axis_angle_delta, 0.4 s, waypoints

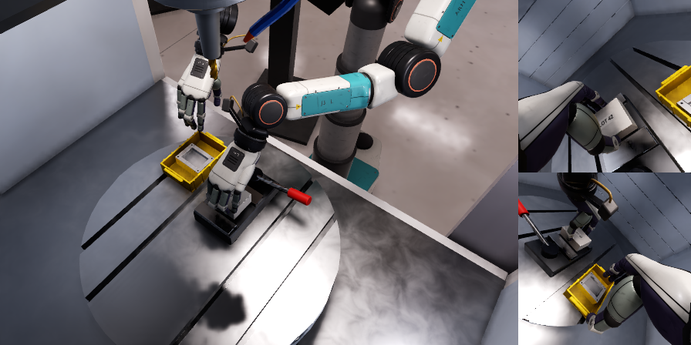R 487 -151 135, 0 0 -100, 98 21 0, 73, tips 15 3 122, 21 91 122, 4 92 123, -13 91 120, -28 92 103. L 607 8 86, 0 -1 -100, -100 1 0, 55, tips 15 -11 123, 21 -81 123, 4 -81 123, -12 -82 119, -28 -74 108. Camera 927 333 788, -47 -35 -81, -61 79 1

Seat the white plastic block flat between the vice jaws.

right position: 0.0 0.0 0.0; gripper: 7.3; thumb: 0.0 0.0 0.0; index: 0.0 0.0 0.0; middle: 0.0 0.0 0.0; ring: 0.0 0.0 0.0; little: 0.0 0.0 0.0
left position: 0.1 0.0 -0.5; rotation: 0.45 -0.49 0.75 0.7; gripper: 4.0; thumb: -0.1 -1.1 -0.2; index: -0.1 1.0 0.0; middle: 0.0 0.5 0.0; ring: 0.0 0.1 0.0; little: 0.0 0.0 0.0
